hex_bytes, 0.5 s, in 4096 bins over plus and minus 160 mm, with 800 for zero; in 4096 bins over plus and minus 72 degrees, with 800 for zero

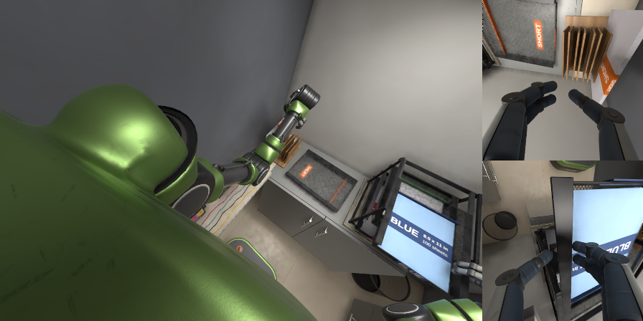R 742 658 -25, -19 91 37, -74 -38 55, 30, tips 0 -24 145, 12 23 146, -12 23 147. L 285 605 625, 37 91 16, -70 17 69, 17, tips 0 18 145, 12 -17 146, -12 -17 146. Base. Camera 922, 0 84 55, 100 0 0

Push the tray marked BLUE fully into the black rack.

7FD80A800800800800C45800800800800800800800800800690BB87DB7AF8097FEDCB800800800800800800800800800800800800
